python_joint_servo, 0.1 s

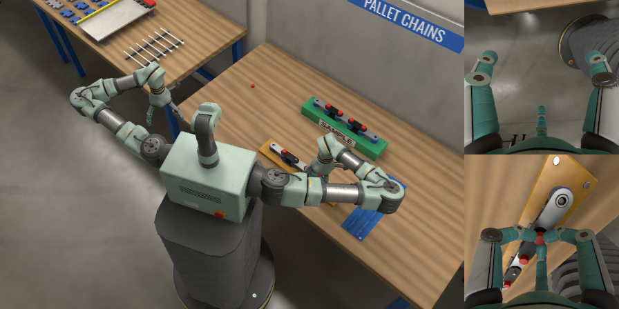R joints 74 78 -86 137 -133 101 52, 312 -346 885, 1 0 -100, -91 41 -1, 13, tips 0 -17 131, 10 5 132, -13 8 132. L joints 104 78 -92 132 -120 119 -76, 332 360 1009, 0 0 -100, 0 -100 0, 142, tips 0 82 147, 71 -41 147, -71 -41 147. Torso joints 360. Base. Camera -574 -346 2294, 51 23 -83, 35 -94 -4
right.servo_j([1.290, 1.367, -1.507, 2.392, -2.319, 1.763, 0.911])
right.gripper.move(0.013)
right.move_thumb(0.000, -0.017, 0.131)
right.move_index(0.010, 0.005, 0.132)
right.move_middle(-0.013, 0.008, 0.132)
left.servo_j([1.818, 1.357, -1.607, 2.297, -2.102, 2.083, -1.329])
left.gripper.move(0.142)
left.move_thumb(0.000, 0.082, 0.147)
left.move_index(0.071, -0.041, 0.147)
left.move_middle(-0.071, -0.041, 0.147)
torso.move(0.360)
base.move(0.000, 0.000, 0.000)

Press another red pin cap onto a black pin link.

right.servo_j([1.289, 1.366, -1.507, 2.394, -2.322, 1.763, 0.914])
right.gripper.move(0.014)
right.move_thumb(0.000, -0.019, 0.132)
right.move_index(0.011, 0.006, 0.132)
right.move_middle(-0.014, 0.009, 0.132)
left.servo_j([1.818, 1.357, -1.607, 2.297, -2.102, 2.082, -1.328])
